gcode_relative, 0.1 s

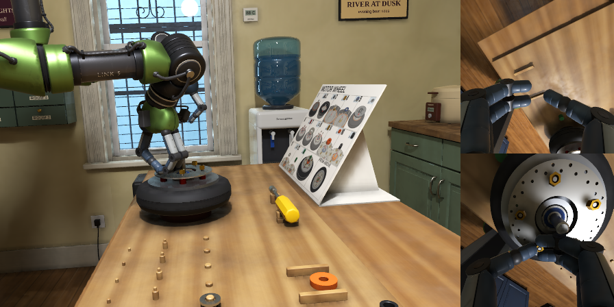R 402 -22 106, 0 0 -100, 78 -62 0, 0, tips 0 -9 128, 12 6 129, -12 7 130. L 445 361 169, 0 0 -100, 87 -49 0, 16, tips 0 17 129, 12 -16 131, -12 -15 131. Base. Camera 486 -800 284, 7 98 -18, 100 -8 -4

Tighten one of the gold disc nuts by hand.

T1 G91 G1 X-0.1 Y0.3 Z0.4 A-0.1 B0.0 C-11.5 S0.0
T2 G91 G1 X0.0 Y0.0 Z0.0 A0.0 B0.0 C0.0 S16.1
